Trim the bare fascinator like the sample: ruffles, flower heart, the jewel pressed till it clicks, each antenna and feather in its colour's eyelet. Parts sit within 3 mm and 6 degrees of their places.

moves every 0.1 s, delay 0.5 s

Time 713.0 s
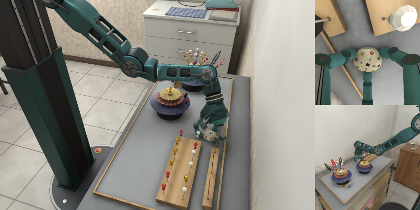C539 R549661405500600500458500591050t500467652i530517652m471517652e478600438

R500491500500499500500
R499481502
R493472511500495500500
R485469521500490500500
R475471529500486501500
R469475531500485501500
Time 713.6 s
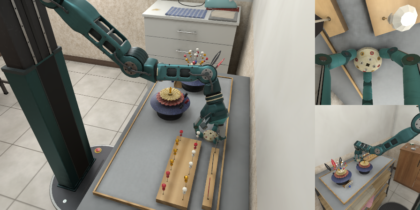C539 R549661405500600500458500591050t500468652i529517652m471517652e478601438

R471483526500486501500
R477489519500489500500
R487495510
R495499504501498501500
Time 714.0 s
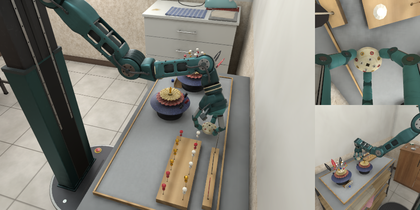C539 R547652409500600500452500588050t500468652i529517652m471517652e474605440

hold
hold
hold
hold
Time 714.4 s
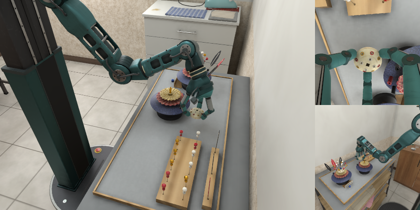C539 R535644419501600499436501577050t500468652i529517652m471517652e465613445

R500501500e498496500
Re496493501
Re495490501
Ri479489491m520489492e495489501
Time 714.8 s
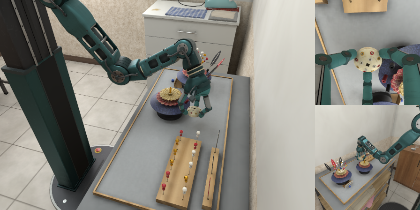C539 R534643420500600500435500576050t500468652i529517652m471517652e464613445

Re494486501
Ri479489491m520490492e494484501
Ri479489492m520490492e494482501
Ri479490492m520490492e494482501
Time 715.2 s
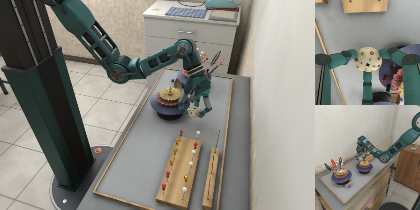C539 R534644420500600500435500576050t500468652i529517652m471517652e463612445

Re494482501
Ri479490492m520490492e495482501
Ri479490492m520490492e496481501
Ri479490492m520490492e496482501
